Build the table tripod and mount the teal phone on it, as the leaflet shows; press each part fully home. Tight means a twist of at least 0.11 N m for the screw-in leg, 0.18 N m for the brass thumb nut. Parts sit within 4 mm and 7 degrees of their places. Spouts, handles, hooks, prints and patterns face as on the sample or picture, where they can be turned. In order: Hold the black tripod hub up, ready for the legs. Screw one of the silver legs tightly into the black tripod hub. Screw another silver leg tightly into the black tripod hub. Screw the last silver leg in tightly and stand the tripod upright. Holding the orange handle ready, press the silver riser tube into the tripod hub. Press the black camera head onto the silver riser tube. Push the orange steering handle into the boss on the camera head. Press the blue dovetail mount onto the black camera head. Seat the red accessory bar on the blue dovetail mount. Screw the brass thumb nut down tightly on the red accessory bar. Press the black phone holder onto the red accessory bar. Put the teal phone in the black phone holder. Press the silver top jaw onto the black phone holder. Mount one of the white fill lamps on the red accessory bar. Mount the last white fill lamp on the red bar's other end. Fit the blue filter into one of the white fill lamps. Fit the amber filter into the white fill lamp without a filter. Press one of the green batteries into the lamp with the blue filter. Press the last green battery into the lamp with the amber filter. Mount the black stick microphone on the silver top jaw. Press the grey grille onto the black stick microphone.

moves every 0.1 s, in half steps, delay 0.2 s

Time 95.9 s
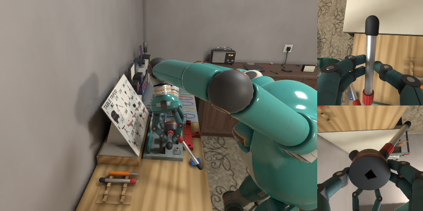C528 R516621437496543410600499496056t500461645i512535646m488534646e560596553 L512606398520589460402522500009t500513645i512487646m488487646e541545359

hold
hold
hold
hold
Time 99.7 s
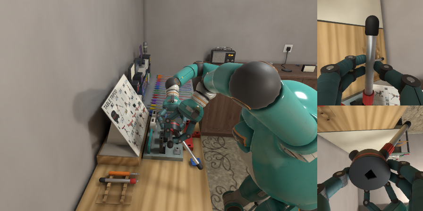C528 R516621437496543410600500496056t500461645i512535646m488534646e560596553 L514610405443578474418447522009t500513645i512487646m488487646e549538350

hold
hold
L499498498
L499498496
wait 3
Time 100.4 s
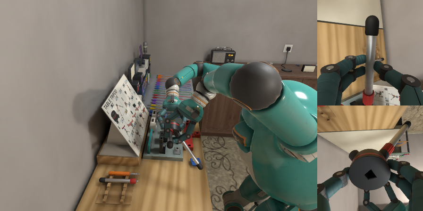C528 R516621437496543410600500496056t500461645i512535646m488534646e560596553 L514609404443578474418447522009t500513645i512487646m488487646e549538349

hold
hold
L501498498
L501498496
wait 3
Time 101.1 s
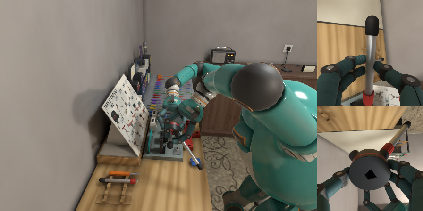C528 R516621437496543410600500496056t500461645i512535646m488534646e560596553 L514609403443578474418447522009t500513645i512487646m488487646e550538348

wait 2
L501498498
L500496494
L499496490
L499496488
L501496487
L501496489
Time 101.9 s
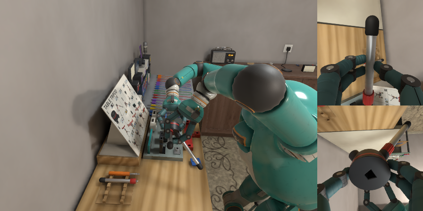C528 R516621437496543410600500496056t500461645i512535646m488534646e560596553 L514609402443578474418447521009t500513645i512487646m488487646e550538347

L500496492500498494500
L497498497499496484500
L495498497498490471500
L495498495496486457500
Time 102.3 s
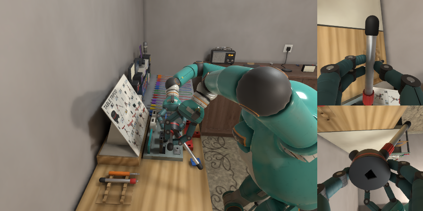C528 R516621437496543410600500496056t500461645i512535646m488534646e560596553 L514608400444579474417448521009t500513645i512487646m488487646e551539344

L493496496496484449500
L493496498497482445500
L493498496498482442500
L493500496498482442500
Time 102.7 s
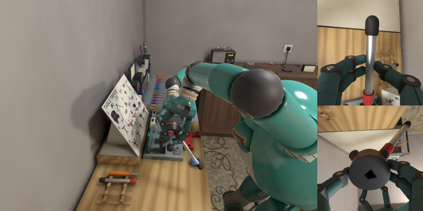C528 R516621437496543410600500496056t500461645i512535646m488534646e560596553 L513608399471590468404474514009t500513645i512487646m488487646e548541346

L493500496498484449500
L493500496496488457500e478512540
L495500497497490468500e489498541
L498498499498492478500
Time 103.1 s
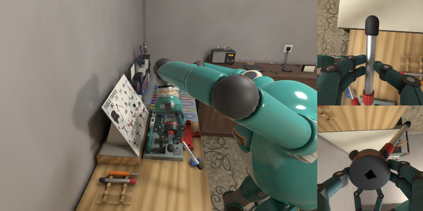C528 R516621437496543410600500496056t500461645i512535646m488534646e560596553 L513608398514593465401516501009t500513645i512487646m488487646e541547353

L498500499498496486500e495502518
hold
hold
L502500499500500500500
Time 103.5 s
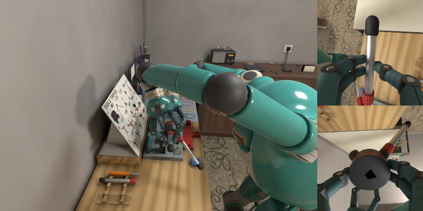C528 R516621437496543410600500496056t500461645i512535646m488534646e560596553 L512607398533587465406534495009t500513645i512487646m488487646e539547360

L500500500
hold
L502506506502500499500
L503514518504500501500
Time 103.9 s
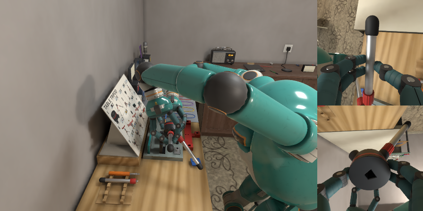C528 R516621437496543410600500496056t500461645i512535646m488534646e560596553 L512607398534587464406534495009t500513645i512487646m488487646e539547360

L504518528504502501500
L504516530504502499500
L503512526504502499500
L502508520
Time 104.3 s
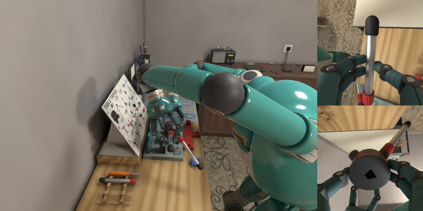C528 R516621437496543410600500496056t500461645i512535646m488534646e560596553 L513610402534588466406535497009t500513645i512487646m488487646e538548361

L501504516
L500504515
L501502512501500504500
L504500505501504512500
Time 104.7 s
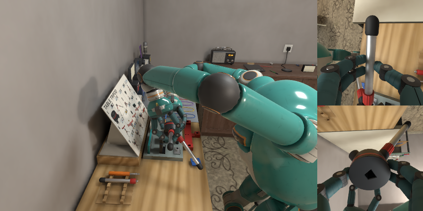C528 R516621437496543410600500496056t500461645i512535646m488534646e560596553 L513612406534588467406535498009t500513645i512487646m488487646e537549364

L505498503503506524500
L507498502502510537500
L507498502504512545500
L507496502505512546500
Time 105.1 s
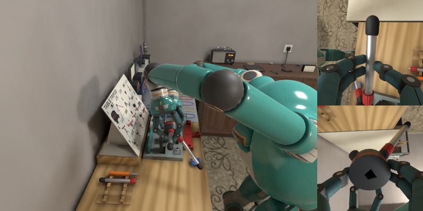C528 R516621438496543410600500496056t500461645i512535646m488534646e561596553 L513612407522592467403523501009t500513645i512487646m488487646e538547363

L507498502503512549500e538460473
L507498502504514551500
L507500502503514549500e528476475
L506500500503512547500e514496475
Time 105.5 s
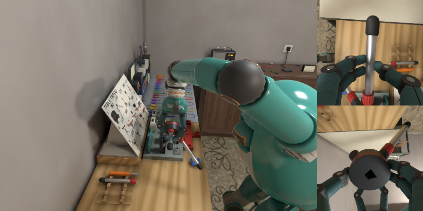C528 R516621438496543410600500496056t500461645i512535646m488534646e561596553 L514612407486594469401489510009t500513645i512487646m488487646e545539357

L506500500504512543500e506504477
L504500501504510536500e498510484
L503500503504508530500
L503500503502506522500
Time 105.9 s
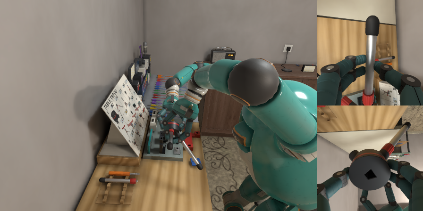C528 R516621438496543410600500496056t500461645i512535646m488534646e561596553 L515612407455585474411458519009t500513645i512487646m488487646e549537352

L502500499502504514500
L500498494
L500498492501500502500
hold
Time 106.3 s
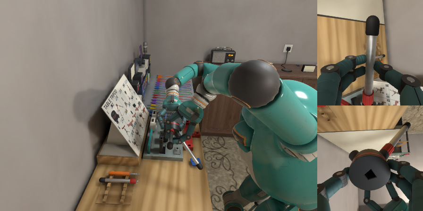C528 R516621438496543410600500496056t500461645i512535646m488534646e561596553 L515612407443579478418446521009t500513645i512487646m488487646e549538351

hold
L499498498
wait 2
L500500500t500476488i500522489m500522490
L499500504t500492497i500508497m500508497
Lt500501500i500499500m500499500
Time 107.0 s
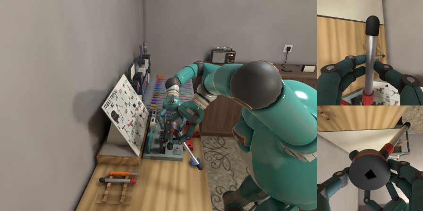C528 R516621437496542410600500496056t500461645i512535646m488534646e560596553 L515612406442579478418446521009t500513645i512487646m488487646e549538349

L500500500t500502500i500498500m500498500
L500498492506502492500t500503500i500497500m500497500
L498498486514504482500t500504500i500497500m500497500
L495496481522504469500t500512500i500488500m500488500
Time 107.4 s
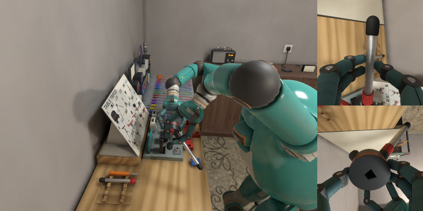C528 R516621437496543410600500495056t500461645i512535646m488534646e561596553 L515612406442579477418446521014t500515645i512485646m488485647e549538350

L494496479527504457500t500513500i500485500m500486500
L494496479531504450500i500489500m500490500
L495496481535500448500i500495500
L495496481540496451500
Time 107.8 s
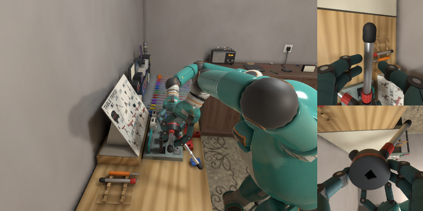C528 R516621437496543410600500496056t500461645i512535646m488534646e561596553 L514611403461591491409462516032t500525646i512476647m488476647e552543336

L495498481541494453500
L496498480543492455500
L496498480544490458500
L496500478549488467500
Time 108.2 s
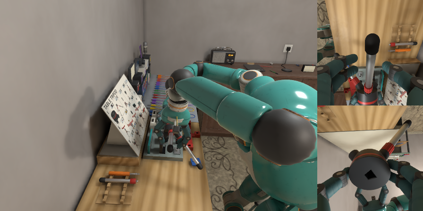C528 R516621437496543410600500496056t500461645i512535646m488534646e560596553 L514611400496598518401494508042t500530645i512471647m488471647e555552325

L498500478554488477500
L500500477559488488500
L502500477561488495500
L502502479562488499500
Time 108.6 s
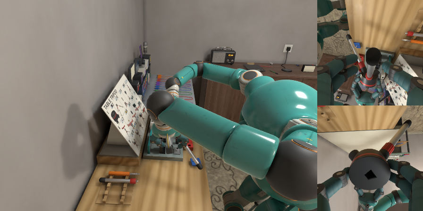C528 R516621437496543410600500496056t500461645i512535646m488534646e560596553 L513610396517584552402518503042t500530645i512471647m488471647e559562315

L501502481560490500500
L499502484554490499500
L498500486546492500500
L499500490535494500500
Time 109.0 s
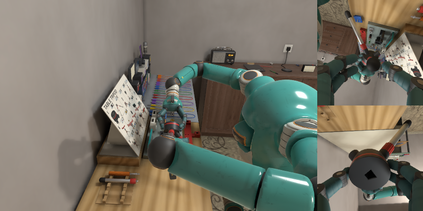C528 R516621437496543410600500496056t500461645i512535646m488534646e561596553 L513609392513553584402519503042t500530645i512471647m488471647e570570305

L500500492525494499500
hold
L502500499504500501500
L501500502
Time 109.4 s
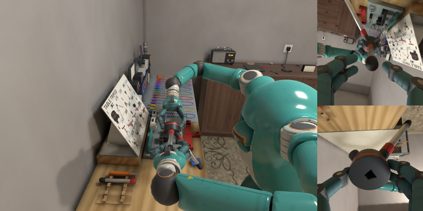C528 R516621437496543410600500496056t500461645i512535646m488534646e560596553 L512609390508528596402519502042t500530645i512471647m488471647e574574302

hold
hold
hold
L498508499506500498500
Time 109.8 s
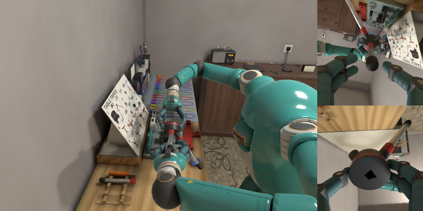C528 R516621437496543410600500496056t500461645i512535646m488534646e560596553 L513609390508526596402519503042t500530645i512471647m488471647e574574302

L495514495510500499500t500496500i500504500m500504500
Lt500495500i500505500m500505500e493500504
L498502499t500495500i500505500m500505500
Lt500495500i500505500m500505500
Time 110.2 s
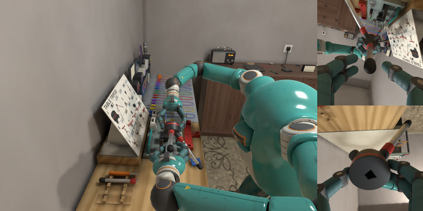C528 R516621437496543410600500496056t500461645i512535646m488534646e560596553 L512611389508522597402519503039t500528645i512472647m488473647e573575303

Lt500495500i500505500m500505500
Lt500495500i500505500m500505500
L500502500502500499500t500495500i500505500m500505500
Lt500495500i500505500m500505500
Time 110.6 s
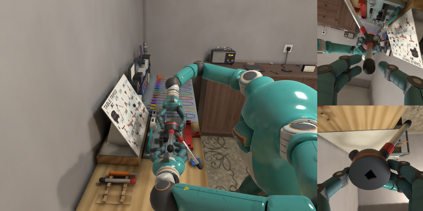C528 R516621437496543410600500496056t500461645i512535646m488534646e560596553 L512611389508522597402519503027t500522645i512478647m488478647e572575303

L500500500500500500500t500495500i500505500m500505500
Lt500495500i500505500m500505500
Lt500495500i500505500m500505500
Lt500501500i500505500m500501500
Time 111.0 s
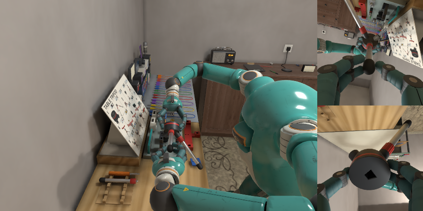C528 R516621437496543410600500496056t500461645i512535646m488534646e560596553 L512611389508521597402519504016t500517645i512483647m488484647e572575303

Lt500498499i500501499m500502499
Lt500485493i500510495m500512495
Lt500472486i500518491m500520491
Li500519492m500520491
L502500499t500476487
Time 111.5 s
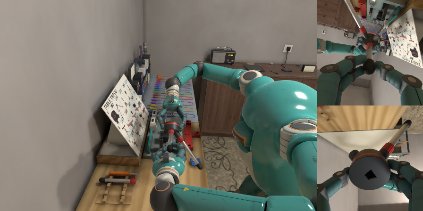C528 R516621437496543410600500496056t500461645i512535646m488534646e560596553 L512611389508522597402519503011t500514645i512487646m488486646e572575303

L502500499500502508500
L500500500501504518500
L500498500503508534500
L500498500505510553500
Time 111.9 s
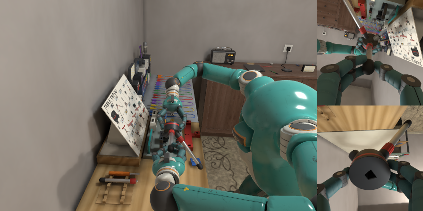C528 R516621437497543410600500496056t500461645i512535646m488534646e560596553 L512611389508522597401515505010t500513645i512487646m488486646e572575303

L500498500504514574500
L502498499506518588500
L502498499508522593500
L502498499506522596500
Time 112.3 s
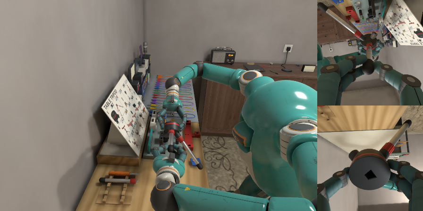C528 R516621437497543410600500496056t500461645i512535646m488534646e560596553 L512611389507522597405472513010t500513645i512487646m488486646e573576303

L502498499506520596500
L502498499508520595500e504498499
L502500499508520595500
L502498499506520596500
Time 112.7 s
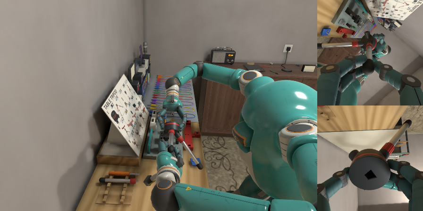C528 R516621437497543410600500496056t500461645i512535646m488534646e560596553 L512610389507522597449417522010t500513645i512487646m488486646e573577302

L504500499506520596500
L504500499506522596500
L502500499506522596500t500475486i500520490m500521490
L502500499508522593500
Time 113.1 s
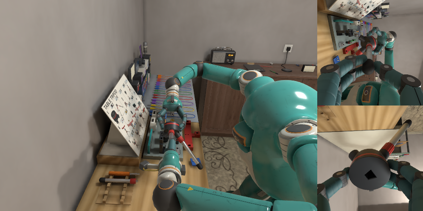C528 R516621437497543410600500496056t500461645i512535646m488534646e560596553 L513610389506522597518404520010t500513645i512487646m488486646e574577302

L502502499506518579500i500520491
L501502498506514565500t500481491i500515494m500516494
L501500498504510545500t500493497i500505498m500506498e502498499
L500500500503506526500t500501500i500499500m500499500
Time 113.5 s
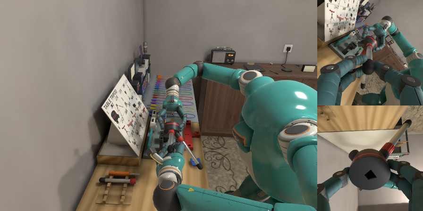C528 R516621437497543410600500496056t500461645i512535646m488534646e560596553 L513610389507522597573433510009t500513645i512487646m488486646e574579301

L500498500502502514500t500502500i500498500m500498500
Lt500503500i500497500m500497500
L500498500498500494500t500504500i500496500m500496500
L500500500497498482500t500506500i500495500m500494500
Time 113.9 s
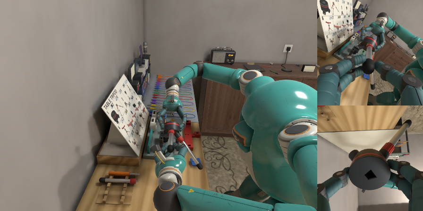C528 R516621437497543410600500496056t500461645i512535646m488534646e560596553 L513610389506521598585447506014t500516645i512484646m488484647e575579301

L500500500498492465500i500495500
L500500500497488447500i500497500m500498500
L500498500495484423500i500499500
L498498501492480405500
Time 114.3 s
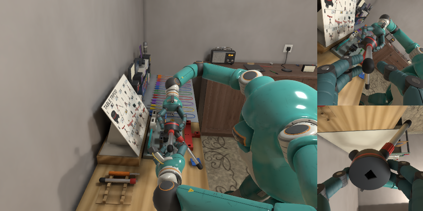C528 R516621437496543410600500496056t500461645i512535646m488534646e560596553 L513610389507521598573433510025t500521645i512479646m488479647e575579301

L498500501492476398500e495488505
L498500501491476396500
L498498501493476396500
L498500501493478394500
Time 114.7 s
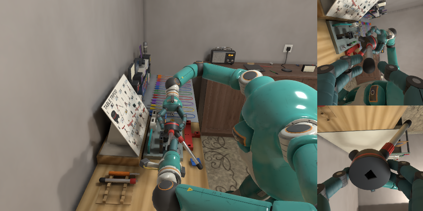C528 R516621437496543410600500496056t500461645i512535646m488534646e560596553 L512610389507522597512403521026t500522645i512479646m488479647e574577302

L498500501493478396500
L498502501491478396500
L498502499491476394500
L499502498493476394500
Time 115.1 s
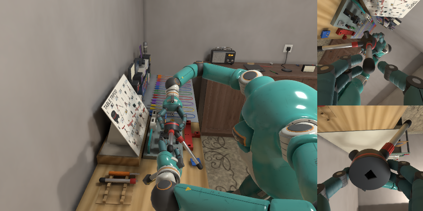C528 R516621437496543410600500496056t500461645i512535646m488534646e560596553 L512610389507521597438424521026t500522645i512479646m488479647e573577302

L499502498493476396500e497488505
L500502500491478396500
L500500500491478396500
L502502499493478394500
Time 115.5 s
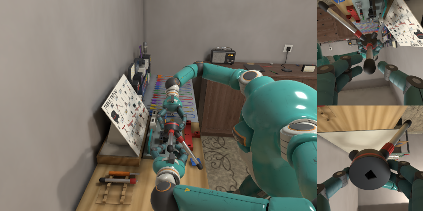C528 R516621437496543410600500496056t500461645i512535646m488534646e560596553 L512611389507521597401491509026t500522645i512479646m488479647e573575303

L502502499493476396500
L502502499491476396500
L502502499491478396500
L502502499493478396500
